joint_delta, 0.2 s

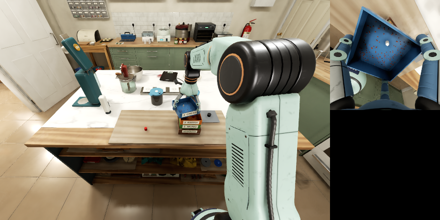R joints 16 19 86 2 68 79, 490 -142 187, -1 0 -100, -11 -99 0, 136, tips 0 -75 149, 66 38 148, -66 38 148. Torso joints 282. Base. Camera 49 178 629, 68 -29 -67, -39 -92 0

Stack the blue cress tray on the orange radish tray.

R518493515503492566485t500508502i484494504m516494504 B500500500
